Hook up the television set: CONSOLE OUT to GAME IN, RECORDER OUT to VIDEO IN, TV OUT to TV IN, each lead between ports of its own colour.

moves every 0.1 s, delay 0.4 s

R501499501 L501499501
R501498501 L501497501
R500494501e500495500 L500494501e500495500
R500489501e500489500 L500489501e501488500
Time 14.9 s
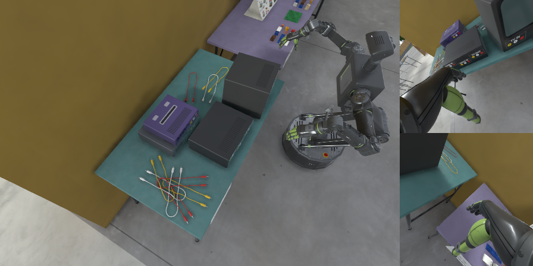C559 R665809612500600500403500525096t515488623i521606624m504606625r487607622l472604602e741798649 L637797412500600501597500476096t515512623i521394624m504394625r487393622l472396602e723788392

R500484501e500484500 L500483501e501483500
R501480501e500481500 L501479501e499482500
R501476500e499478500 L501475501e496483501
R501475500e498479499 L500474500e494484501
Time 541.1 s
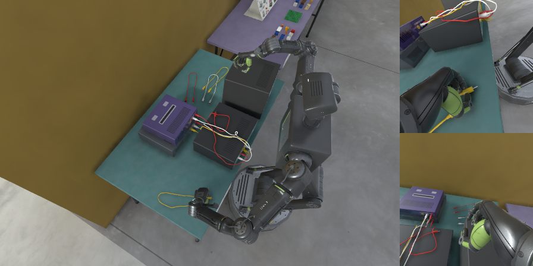C559 R555747492470590470430500571011t517529606i517566608m506544574r490540566l479539559e651736517 L511853341527596498494500400002t518467607i518442608m507456574r490460566l479461559e546767284

Lt502483491i503516490m500500497r500500497l501499498
Lm500500497r500500497l501499498
Lm500500497r500500497l500500498
L501500500m500500497r500500497l500500498
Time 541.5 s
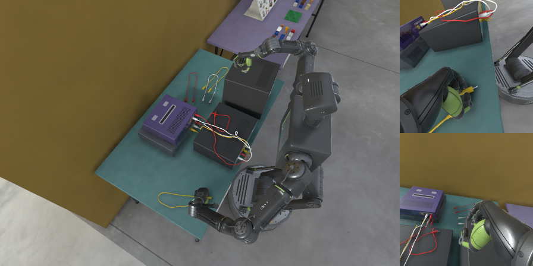C559 R555747492470590470430500571011t517529606i517566608m506544574r490540566l479539559e651736517 L511853341527596498494500400000t518465605i519444607m507456571r490460563l479461556e546767284

hold
L501500500m500500497r500499497l500499498
hold
hold
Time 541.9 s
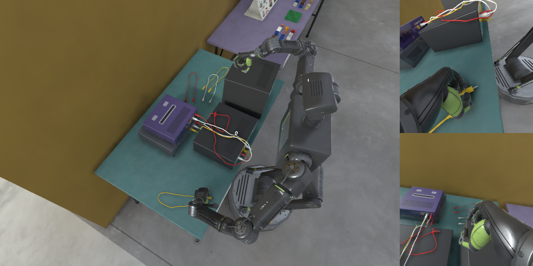C559 R555747492470590470430500571011t517529606i517566608m506544574r490540566l479539559e651736517 L511854341527596498494500400000t518465605i519444607m507456567r490460560l479460554e546767284

Lm500499498r499499499l500499499
L500498499
L501495499
L501491500r500499499
L501489500
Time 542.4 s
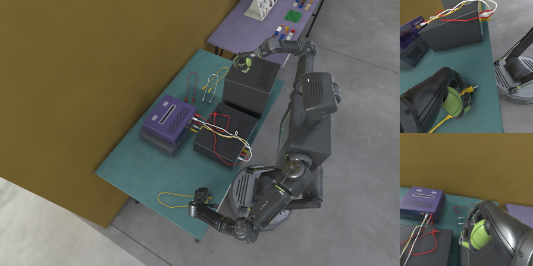C559 R555747492470590470430500571011t517529606i517566608m506544574r490540566l479539559e651736517 L511854341527596498494500400000t518465605i519444607m507456564r490459557l479459552e546767284

L501492500
hold
hold
hold
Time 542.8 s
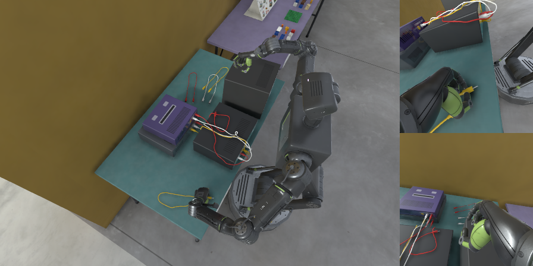C559 R555747492470590470430500571011t517529606i517566608m506544574r490540566l479539559e651736517 L511851341527596498494500400000t518465605i519444607m507455563r490458556l478458551e546765283

hold
L500485501501498499500
L499470502502495497500
L497460506504490495500
L496454511506487494500
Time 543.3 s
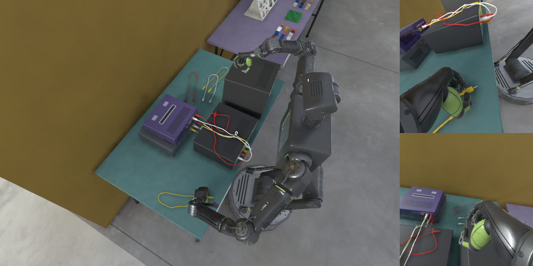C559 R555747492470590470430500571011t517529606i517566608m506544574r490540566l479539559e651736517 L511850341527596498494500400000t518465605i519444607m507455563r490457556l478458551e546765283

L495451513507487494500e504483490
L494449515507487494500
L493450516506488494500
L493450517506489495500
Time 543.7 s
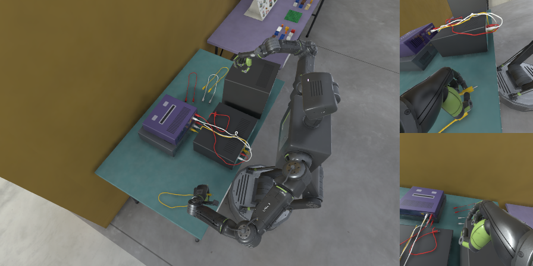C559 R555747492470590470430500571011t517529606i517566608m506544574r490540566l479539559e651736517 L510839343531595504502503400000t518465605i519444607m507455563r490457556l478458551e548761279

L494450517506490496500
L494451516506491497500
L494451516506491497500e501487497
L494450516507491497500e501486497
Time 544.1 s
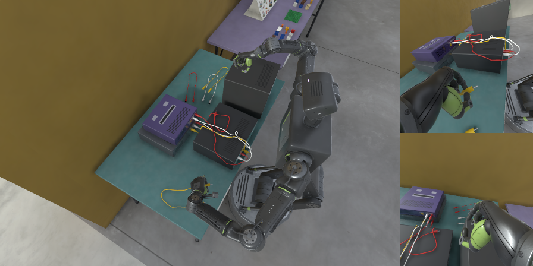C559 R555747492470590470430500571011t517529606i517566608m506544574r490540566l479539559e651736517 L507815351537590521524513404000t518465605i519444607m507455563r490457556l478458551e550753274

L494450516507491497500
L494450516506491497500
L494450516506491498500
L494450517506491499500
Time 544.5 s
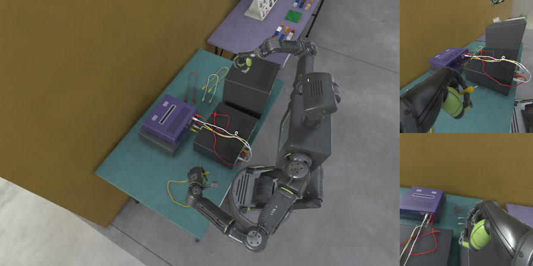C559 R555747492470590470430500571011t517529606i517566608m506544574r490540566l479539559e651736517 L504793359538586535539519410000t518465605i519444607m507455563r490457556l478458551e551748273

L494450517506492499500
L494451516507492499500e494488504
L494451516507491499500e494486504
L494451517507491499500e495486506
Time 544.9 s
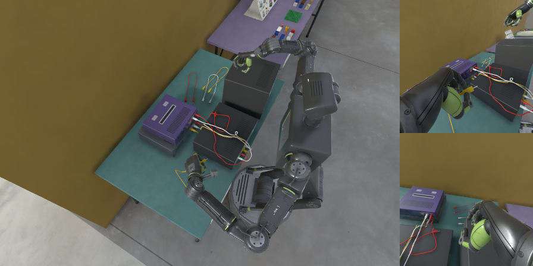C559 R555747492470590470430500571011t517529606i517566608m506544574r490540566l479539559e651736517 L501774366536581546550525417000t518465605i519444607m507455563r490457556l478458551e550745273

L494451516507491499500
L494450515508490500500
L495450514508490501500
L496450512507491501500
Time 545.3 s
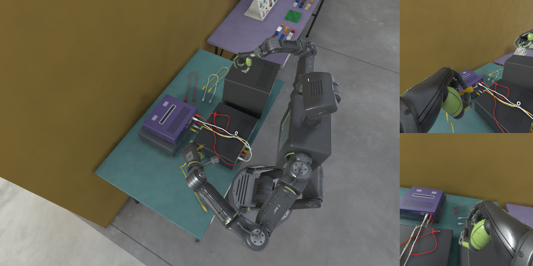C559 R555747492470590470430500571011t517529606i517566608m506544574r490540566l479539559e651736517 L497752374530576558561531427000t518465605i519444607m507455563r490457556l478458551e548740275

L498455508505494500500
L500462503504496500500e497483506
L501478500
L501492499
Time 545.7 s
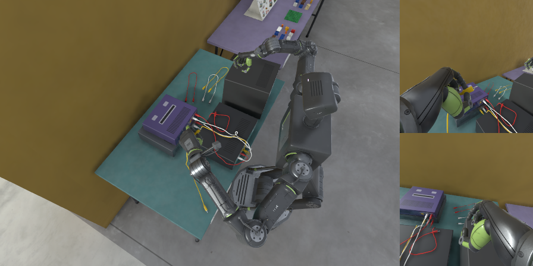C559 R555747492470590470430500571011t517529606i517566608m506544574r490540566l479539559e651736517 L494727383520567571571539442000t518465605i519444607m507455563r490457556l478458551e544732279

hold
hold
hold
hold
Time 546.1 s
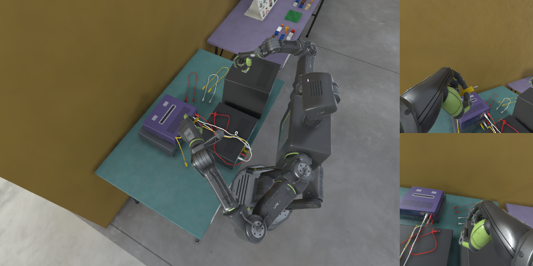C559 R555747492470590470430500571011t517529606i517566608m506544574r490540566l479539559e651737517 L493714384517564575574542448000t518465605i519444607m507455563r490457556l478458551e544728280

hold
hold
hold
hold
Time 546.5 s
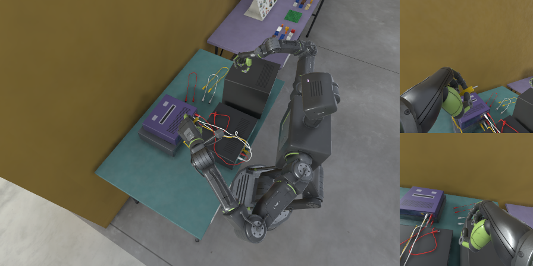C559 R555747492470590470430500571011t517529606i517566608m506544574r490540566l479539559e651737517 L493714385517564575574542448000t518465605i519444607m507455563r490457556l478458551e543728280

hold
hold
hold
hold
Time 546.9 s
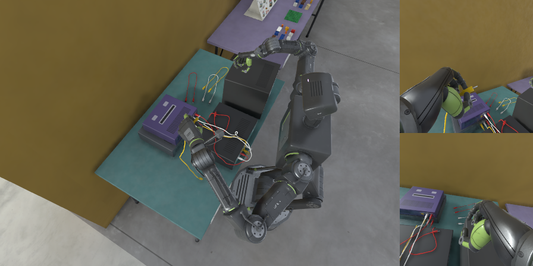C559 R555747492470590470430500571011t517529606i517566608m506544574r490540566l479539559e651737517 L493714384517564575574542448000t518465605i519444607m507455563r490457556l478458551e544728280

hold
L501499499
hold
hold
